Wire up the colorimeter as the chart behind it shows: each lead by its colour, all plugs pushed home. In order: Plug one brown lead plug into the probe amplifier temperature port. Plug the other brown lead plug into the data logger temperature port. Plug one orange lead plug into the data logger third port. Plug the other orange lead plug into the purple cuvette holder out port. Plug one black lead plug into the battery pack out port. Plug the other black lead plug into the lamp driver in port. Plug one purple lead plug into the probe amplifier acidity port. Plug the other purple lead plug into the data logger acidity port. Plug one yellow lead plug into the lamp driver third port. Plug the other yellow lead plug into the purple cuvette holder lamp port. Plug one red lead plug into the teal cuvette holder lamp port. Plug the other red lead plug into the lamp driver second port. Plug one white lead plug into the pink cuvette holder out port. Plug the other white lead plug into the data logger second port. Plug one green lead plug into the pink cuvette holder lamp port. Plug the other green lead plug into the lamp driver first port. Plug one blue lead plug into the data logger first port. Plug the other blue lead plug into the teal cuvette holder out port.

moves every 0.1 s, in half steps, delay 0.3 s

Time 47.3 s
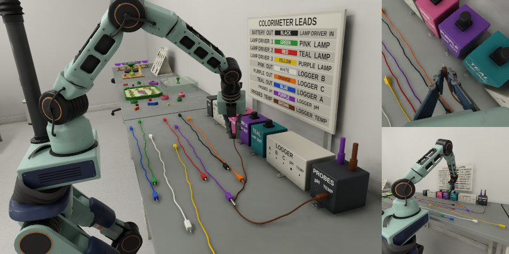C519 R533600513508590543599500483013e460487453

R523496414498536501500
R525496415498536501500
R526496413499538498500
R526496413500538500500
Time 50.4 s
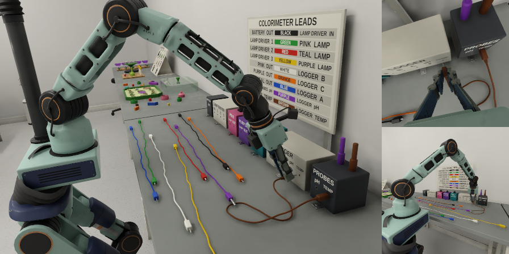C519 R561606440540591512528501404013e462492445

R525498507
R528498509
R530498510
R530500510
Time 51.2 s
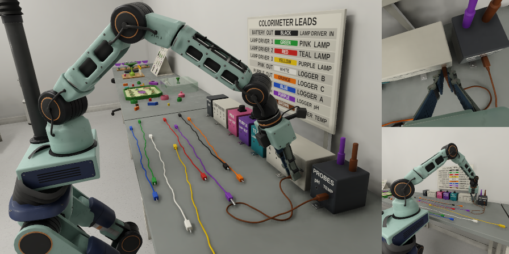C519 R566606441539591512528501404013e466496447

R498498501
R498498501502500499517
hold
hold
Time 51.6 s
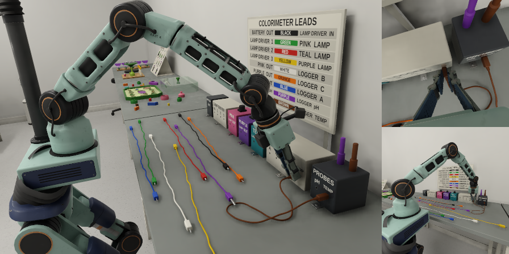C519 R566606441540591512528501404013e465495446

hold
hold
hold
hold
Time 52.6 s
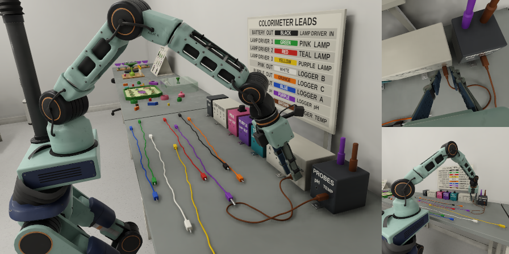C519 R565604441540591513528501404030e463494446

R472480510500526500500
R475494516500532500500
R477502519500536500500
R477504519500538500500
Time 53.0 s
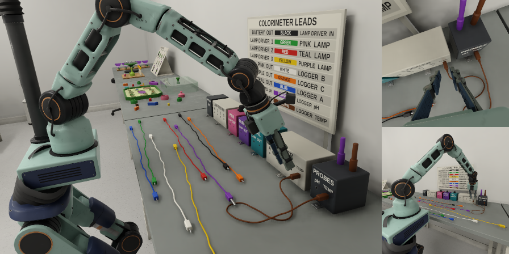C519 R559595441542590510520501402030e456485449

R477502519498538501500
R476504518499538502500
R477504519501536502500
R476506518500536500500
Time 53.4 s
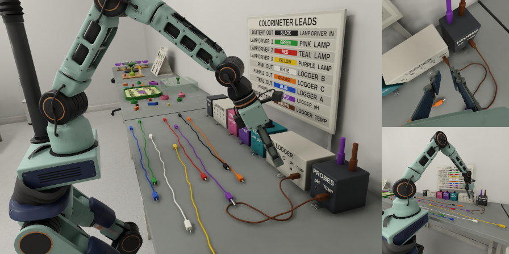C519 R554595444543590500497501400030e453480461

R477506519500538500500
R477504519500538500500
R477504519499538502500
R475506520499538502500
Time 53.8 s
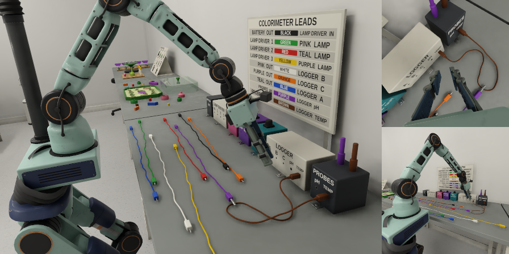C519 R548596448540591486466501406030e452478475

R475506520500538500500
R474506518500536500500
R476504518500536500500e498520563
R477506519500538500500e500524563
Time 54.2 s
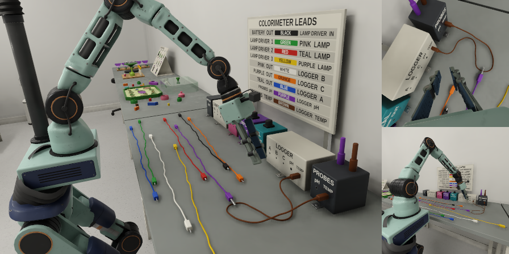C519 R542597453534591475441500419030e451480490

R477506519500538500500
R476510518499536502500
R477520519501536502500
R478528519500532500500
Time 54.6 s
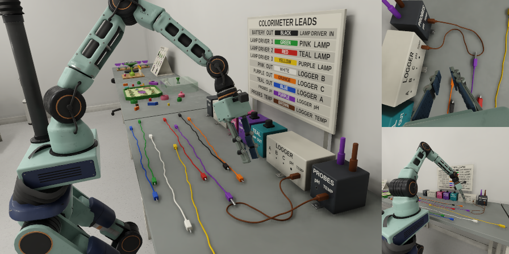C519 R537598457526591467421501439030e450484503

R481532514500528500500
R484532511500522500500
R490526507500516500500
R493516506500510500500
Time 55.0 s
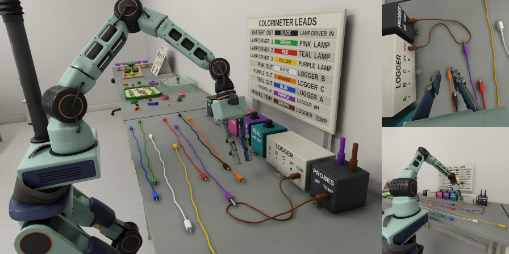C519 R532601460517591462408500460030e451490513

hold
R500502500
hold
hold
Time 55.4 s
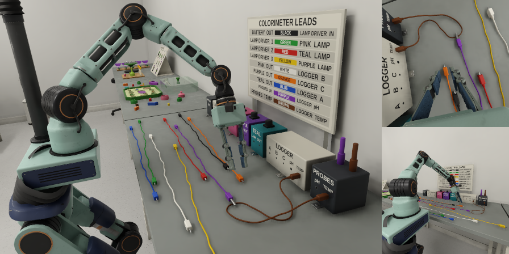C519 R529607462510591459403500475030e453495517

hold
R501508498
R503518495
R503530497
R502534499
R499530498500498500500
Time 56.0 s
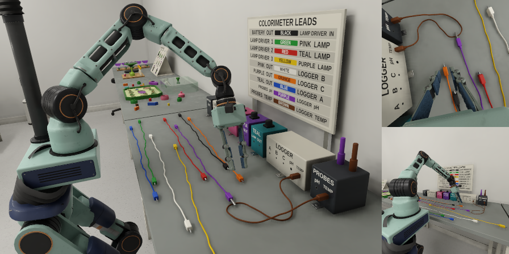C519 R529608462510591460403500475030e453495517

R499522498
R500512500
hold
hold
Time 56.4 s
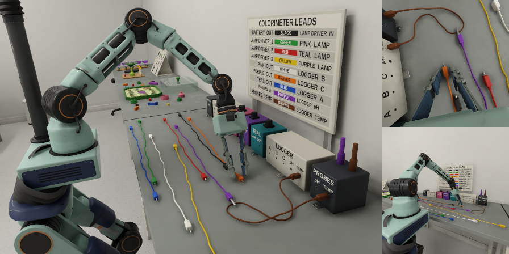C519 R529615462510591460403500475030e456499517

R500506500500500500490
R500506500500500500490
R502506501500500500490
R502506499500500500480
hold
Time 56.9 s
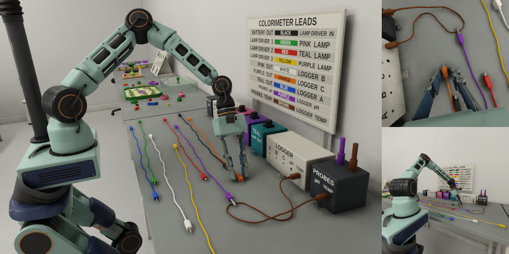C519 R529615461510591459403500475029e457499517

R498504501
hold
hold
hold
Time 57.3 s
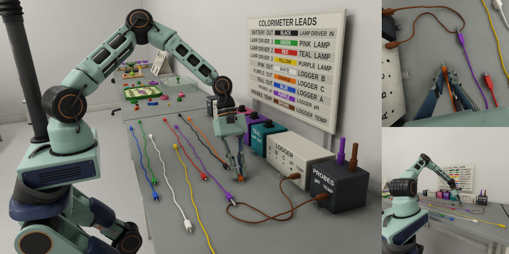C519 R530616462510591459403500475013e457499517

hold
R500494500
R500484500
R500464500
R500450500500496500500
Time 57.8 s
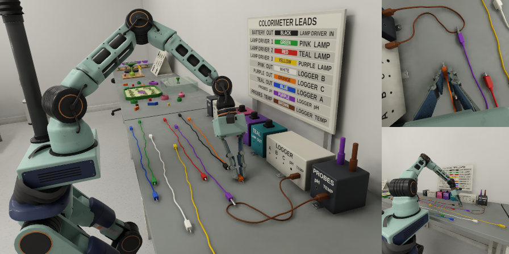C519 R529616462511591459403500475013e457499517

R504448499500490500500
R508458498500482500500
R510474499500474500500
R513486500500470500500
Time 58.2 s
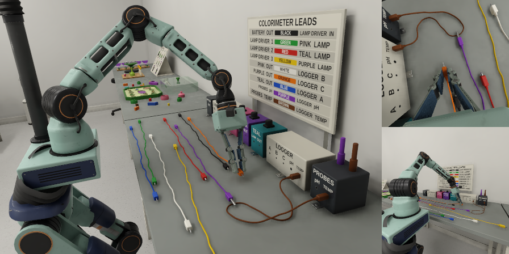C519 R530609462511591460404500473013e454495516

R515494500500466500500
R516496497500464500500
R513496496500464500500
R516494499500464500500
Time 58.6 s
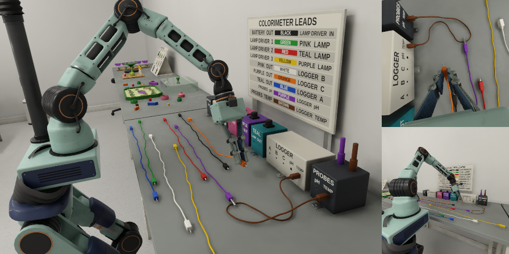C519 R532602461518591462410500456013e450489512

R515496500500464500500
R515496500502464499500
R514496498502466499500
R514494498500466500500
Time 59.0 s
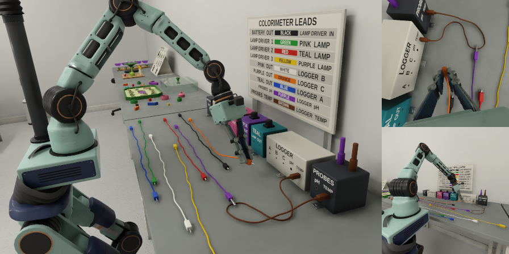C519 R535601461528591469425500434013e449484504

R514494498500464500500
R514496498500464500500
R516496499500464500500
R515496500500464500500
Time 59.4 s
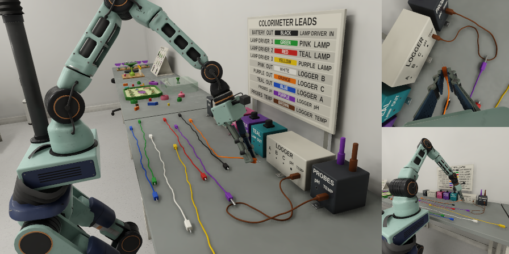C519 R538600461535591477446500416013e449479494

R514494498502464499500
R514496498502464499500
R514496498502464499500
R513496500500466500500
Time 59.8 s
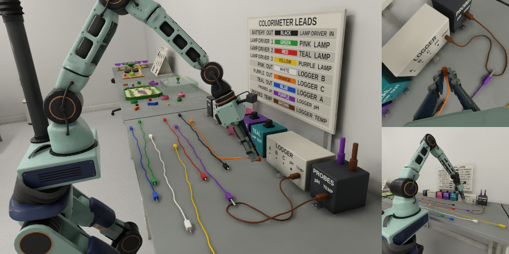C519 R542599461540591488471500404013e449477481

R515500500500468500500
R517506501500468500500
R519516501502472499500
R519524501502476499500
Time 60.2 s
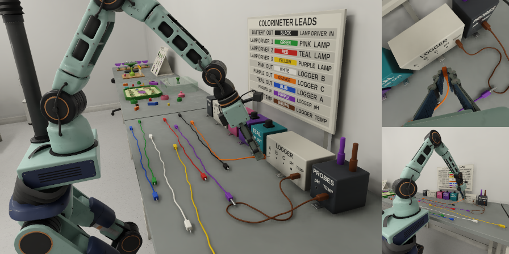C519 R544598461542591498494501400013e449476468

R520528503500480500500
R518526503499484498500
R513518500499490498500
R508510500500494500500
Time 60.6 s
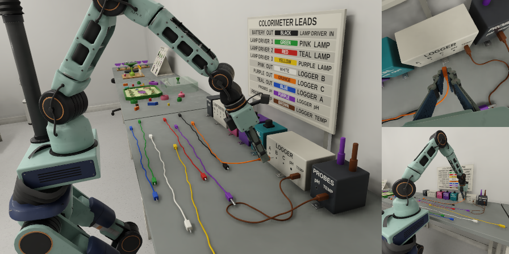C519 R549601461541591509518501402013e453480458

R502504501
R501502502
hold
hold
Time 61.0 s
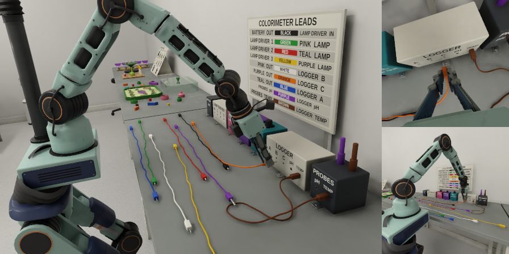C519 R552605461541590512527501404013e457484454

R505502496
R511502495
R515504494
R515504495
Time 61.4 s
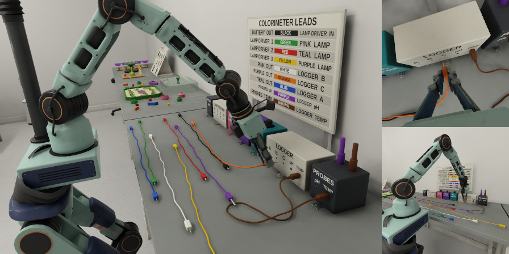C519 R552605462541590513527501404013e457484454

R516502497
R517500501
R520498505
R521500506
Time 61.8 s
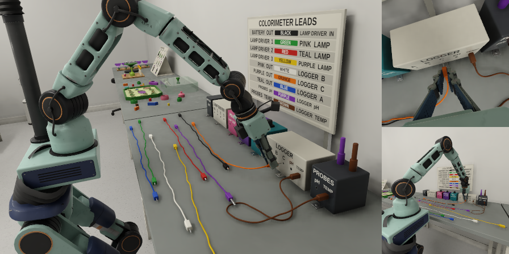C519 R555606461541591513527501404013e459486453

R524500505
R527500507499500498500
R528500509
R525500507
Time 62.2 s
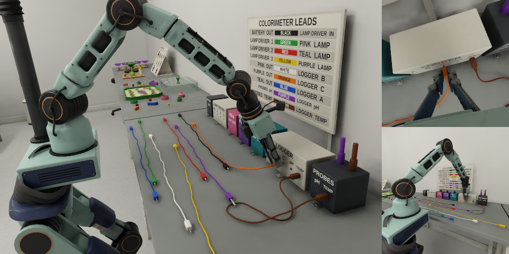C519 R559606461540591513527501404013e461488454

R527500507
hold
hold
R513500502
